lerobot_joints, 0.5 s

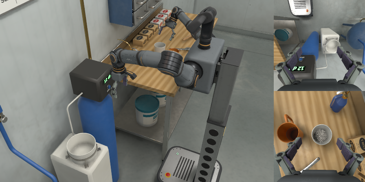R joints 41 60 45 75 -106 75, 490 -576 1055, 25 49 -84, 95 -29 11, 106. L joints 0 136 118 132 -70 20, 402 336 1193, 0 0 -100, 0 100 0, 106. Torso joints 778. Camera -183 1319 2135, 34 -69 -64, -90 -43 -1
{"right_j1.pos": 41.1, "right_j2.pos": 59.5, "right_j3.pos": 45.2, "right_j4.pos": 75.5, "right_j5.pos": -105.8, "right_j6.pos": 74.9, "right_grip.pos": 100, "left_j1.pos": -0.4, "left_j2.pos": 135.9, "left_j3.pos": 117.9, "left_j4.pos": 132.2, "left_j5.pos": -69.9, "left_j6.pos": 20.3, "left_grip.pos": 100, "t1.pos": 778.0}

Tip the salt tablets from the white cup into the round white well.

{"right_j1.pos": 47.1, "right_j2.pos": 56.4, "right_j3.pos": 32.8, "right_j4.pos": 69.0, "right_j5.pos": -102.2, "right_j6.pos": 80.6, "right_grip.pos": 100, "left_j1.pos": -0.4, "left_j2.pos": 135.9, "left_j3.pos": 117.9, "left_j4.pos": 132.2, "left_j5.pos": -69.9, "left_j6.pos": 20.3, "left_grip.pos": 100, "t1.pos": 778.0}
